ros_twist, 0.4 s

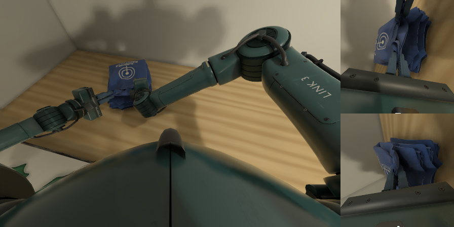R 525 131 89, 85 29 -44, -43 -9 -90, 7. L 478 251 88, 81 -47 -36, -45 -9 -89, 6. Base. Head 0 54. Camera 102 0 480, 58 0 -81, 0 -100 0

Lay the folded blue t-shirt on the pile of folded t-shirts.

right_twist: {linear: {x: -0.017, y: -0.005, z: -0.008}, angular: {x: 0.00, y: 0.00, z: 0.00}}
right_gripper: {position: 0.005}
left_twist: {linear: {x: -0.017, y: -0.004, z: -0.008}, angular: {x: 0.00, y: 0.00, z: 0.00}}
left_gripper: {position: 0.007}
cmd_vel: {linear: {x: 0.000, y: 0.000}, angular: {z: 0.000}}
head: {pan: 0.00, tilt: 0.00}
